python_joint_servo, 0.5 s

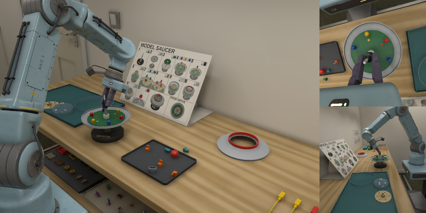R joints -33 31 -23 100 -13 99 -28, 448 148 137, -51 1 -86, 0 100 1, 19. Torso joints 430. Base. Camera -133 -666 552, 67 62 -41, 68 -74 0
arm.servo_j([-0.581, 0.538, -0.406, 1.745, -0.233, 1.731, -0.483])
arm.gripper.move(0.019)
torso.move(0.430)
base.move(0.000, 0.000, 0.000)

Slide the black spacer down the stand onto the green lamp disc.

arm.servo_j([-0.579, 0.559, -0.404, 1.763, -0.203, 1.684, -0.474])
arm.gripper.move(0.000)
